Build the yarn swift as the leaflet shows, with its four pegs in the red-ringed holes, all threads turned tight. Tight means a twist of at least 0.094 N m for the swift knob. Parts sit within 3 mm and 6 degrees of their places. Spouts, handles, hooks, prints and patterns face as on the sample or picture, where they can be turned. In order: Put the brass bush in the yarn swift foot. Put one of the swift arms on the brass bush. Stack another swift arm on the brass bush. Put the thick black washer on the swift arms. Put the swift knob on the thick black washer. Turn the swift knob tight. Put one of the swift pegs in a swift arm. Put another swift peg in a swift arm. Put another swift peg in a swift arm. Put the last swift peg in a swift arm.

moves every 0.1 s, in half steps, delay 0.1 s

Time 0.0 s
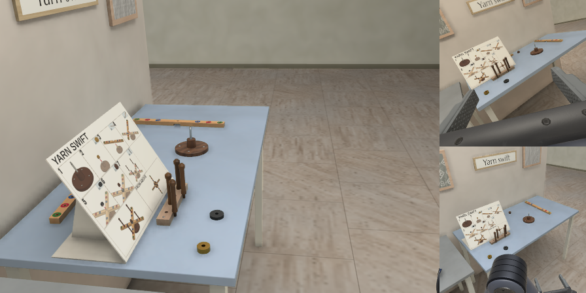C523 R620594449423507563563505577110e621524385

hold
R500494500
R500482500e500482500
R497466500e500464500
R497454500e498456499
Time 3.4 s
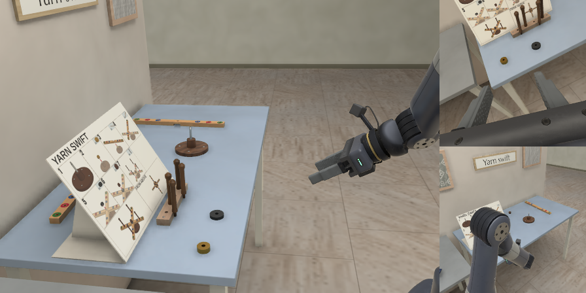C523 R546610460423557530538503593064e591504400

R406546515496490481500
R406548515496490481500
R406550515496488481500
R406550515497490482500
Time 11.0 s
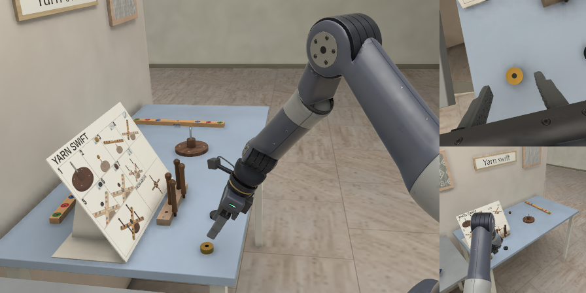C523 R490649470451587508517500599064e549531423

R486542501
R482548503
R486544501
R489534501
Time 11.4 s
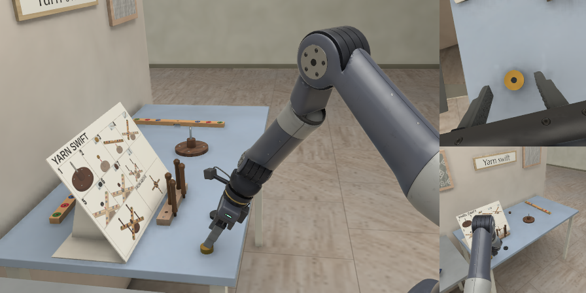C523 R487657470451587508517500599064e545538426

R492526501
R494520500
R498510499
R500502500
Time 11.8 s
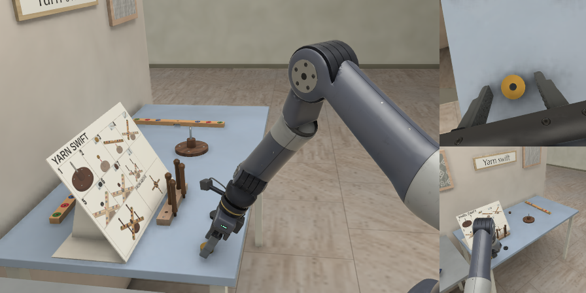C523 R484664471451587508517500599064e542543428

hold
R503498500501500498465
hold
R501498498
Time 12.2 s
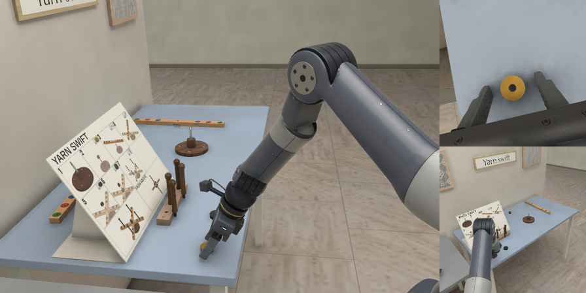C523 R484664471451587508517500599064e542544428

hold
hold
hold
hold
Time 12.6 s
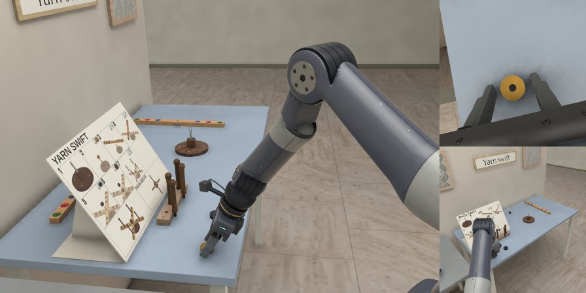C523 R484664471451587509517500599048e542544428

hold
hold
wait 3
R501486498500500500505
R503470497
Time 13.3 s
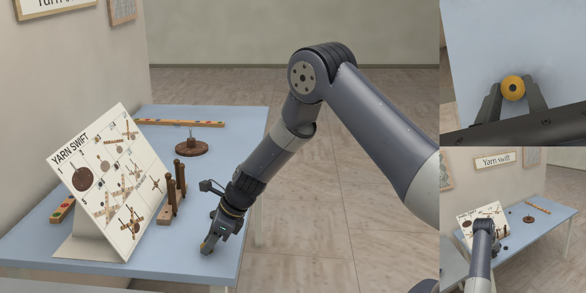C523 R484664471451587509517500599033e542544428

R505446491
R511428481500498503500
R523424457502492501500
R534430435500490500500
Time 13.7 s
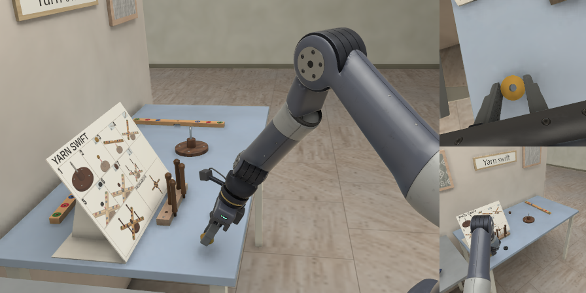C523 R485654469451587509516500599033e545535424

R541444417498488499500
R546458408498486499500
R549468405500486500500
R550472403499486502500
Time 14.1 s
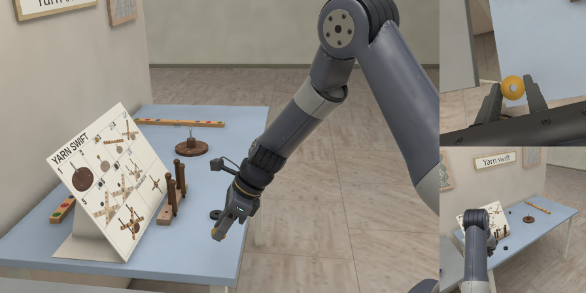C523 R494642452450587504508499600033e552521413

R550474403499486502500
R551472402498486499500
R548472409498486499500
R540474421500488500500
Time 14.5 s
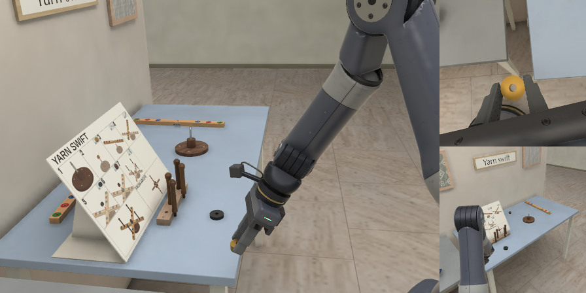C523 R504636431450586499497499600033e560511402

R529478444500492500500
R518484466
R509492484498498499500
hold
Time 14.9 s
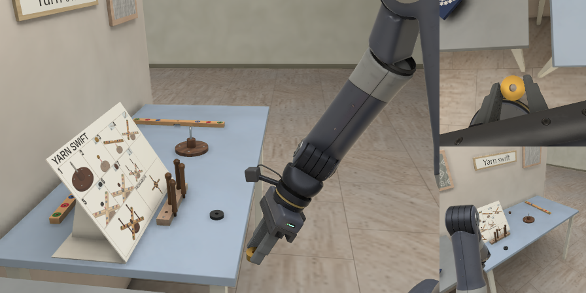C523 R511631418450587496491499600033e566505393

hold
hold
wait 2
R500500503
hold
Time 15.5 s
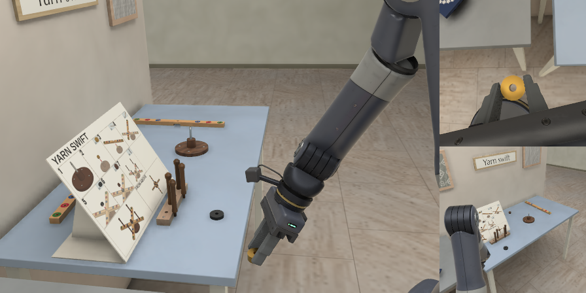C523 R511631417451587496491500600033e566505392

hold
hold
B501499500
B505494500
B511488500
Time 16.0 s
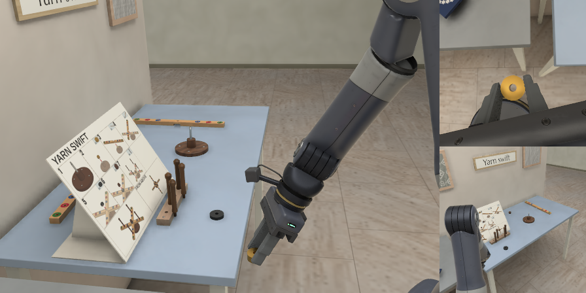C523 R511631418451587496491500600033e566505393

B517481500
B523475500
B528470499
B532465499
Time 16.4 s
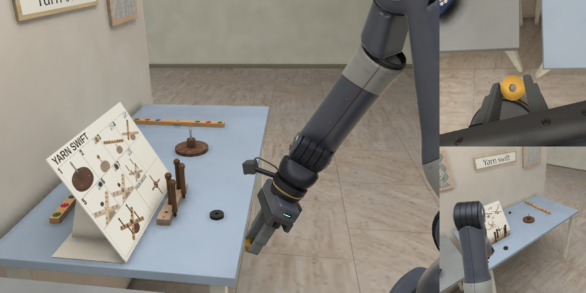C523 R510631428451587496491500600033e565505403

B536461499
B539457500
B542454500
B545452499
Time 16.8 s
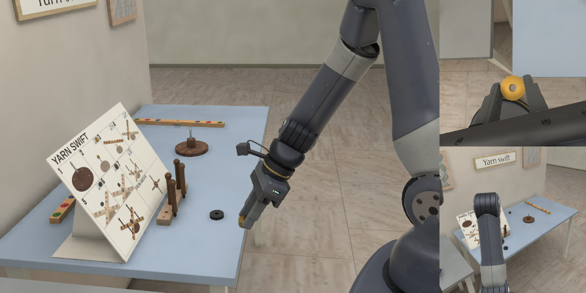C523 R508631451451587496491500600033e562505426

B547449499
B547449499
B547448499
B546450499
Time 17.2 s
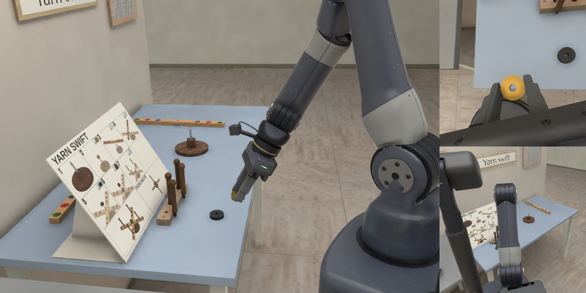C523 R505631481451587496491500600033e559505456

B544451500
B543453500
B540456499
B536461499
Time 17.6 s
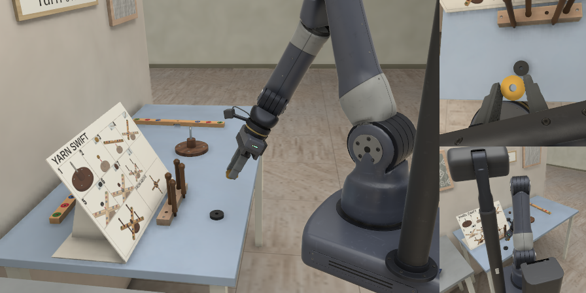C523 R502631510451587496491500600033e556505485

B533464500
B528470500
B523475499
B517481499
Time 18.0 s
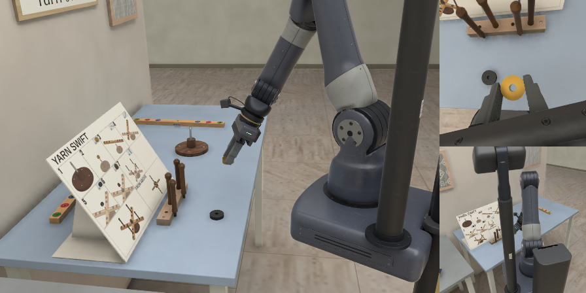C523 R500631532451587496492500600033e554505507

R503498497502500501500 B512487500
B506494500
B503497500
B508495500
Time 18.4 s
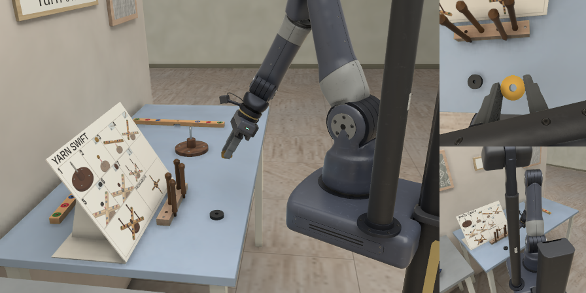C523 R499631541450587496492500600033e553505515

B516489500
B525483500
R499500504 B532478501
B538473501
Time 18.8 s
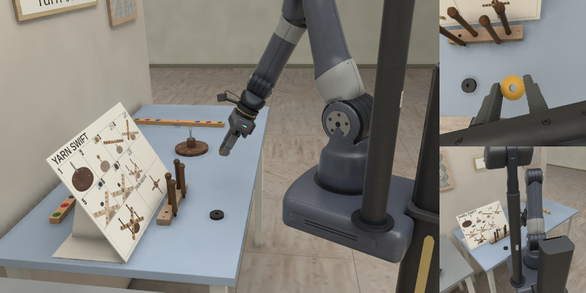C523 R497631547450587497492499600033e551505522

B543469500
B549466500
B552465500
B555462500
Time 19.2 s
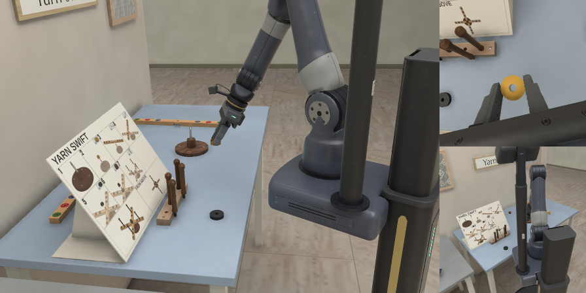C523 R489631569450587496492499600033e544505544

B556461500
B555462501
B554462501
B552464500
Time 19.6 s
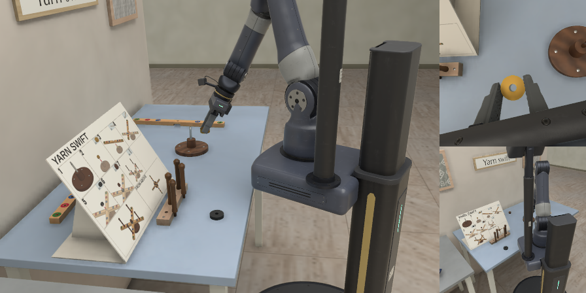C523 R480631597450587496491499600033e534505572

B549466500
B543470500
B538474500
B531479500
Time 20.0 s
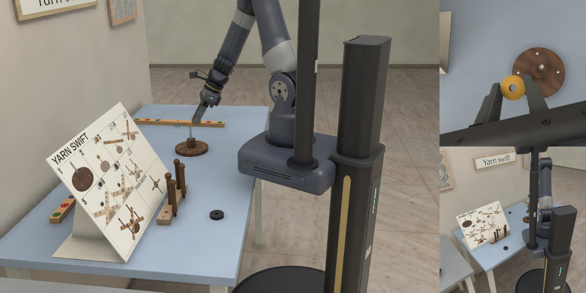C523 R471631624450587496491500600033e524505601

B524484501
B516489501
B508494500
hold
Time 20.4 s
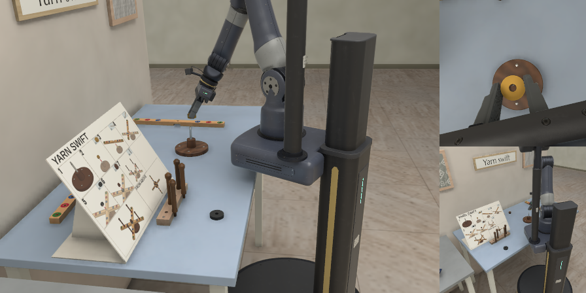C523 R467631634450587496491500600033e522505609

hold
hold
hold
R500500500
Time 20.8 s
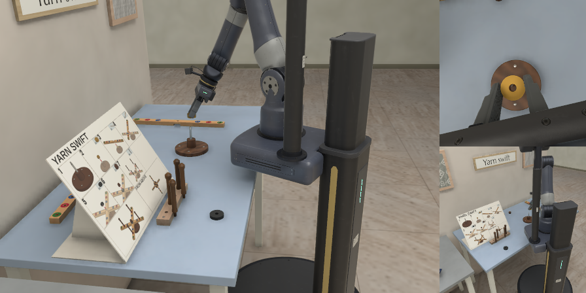C523 R467631635450587496491499600033e522505610

R496506492
R492514485
R492524485
R495530490499498502500
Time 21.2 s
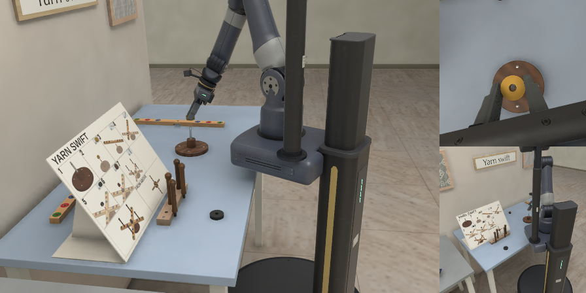C523 R465634632450587496491499600033e518506611

R500528497
R501526498
R501528498
R501530498
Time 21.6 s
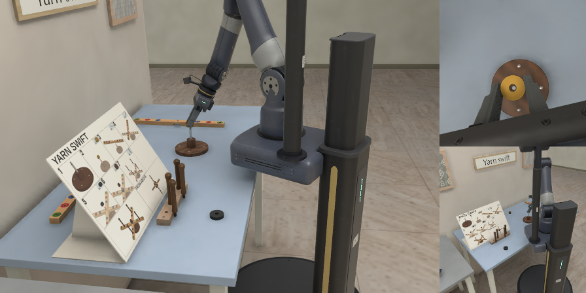C523 R465640632450586495490500600033e514509615

R503538500
R502544501
R500540500
R500530500
